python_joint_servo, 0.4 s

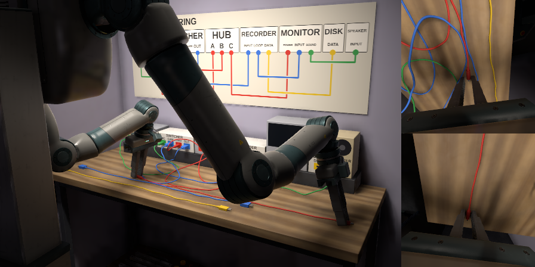R joints 4 29 17 90 11 -99 78, 439 -630 15, -3 -27 -96, 99 -10 -1, 19. L joints 13 -6 -23 95 -18 -112 96, 515 124 18, 6 28 -96, -98 19 0, 20. Torso joints 923. Base. Camera -599 -724 515, 86 44 -24, 45 -89 -3
right.servo_j([0.067, 0.511, 0.297, 1.575, 0.195, -1.734, 1.357])
right.gripper.move(0.019)
left.servo_j([0.233, -0.102, -0.398, 1.666, -0.309, -1.961, 1.678])
left.gripper.move(0.020)
torso.move(0.923)
base.move(0.000, 0.000, 0.000)

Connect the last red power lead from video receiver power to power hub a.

right.servo_j([0.068, 0.510, 0.297, 1.571, 0.196, -1.730, 1.356])
right.gripper.move(0.020)
left.servo_j([0.231, -0.128, -0.412, 1.644, -0.320, -1.958, 1.691])
